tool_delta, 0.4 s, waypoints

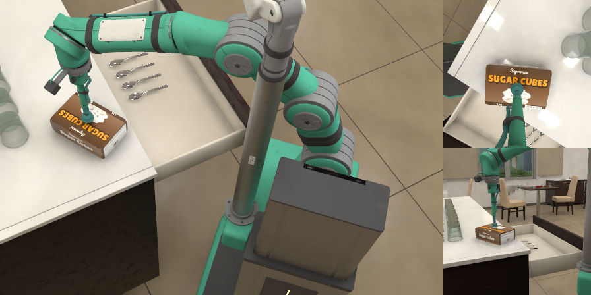R -258 1263 866, 0 100 0, -96 0 28, 0. Camera 1486, 6 85 53, 100 -7 0

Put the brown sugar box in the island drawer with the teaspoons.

R500499512500500500500
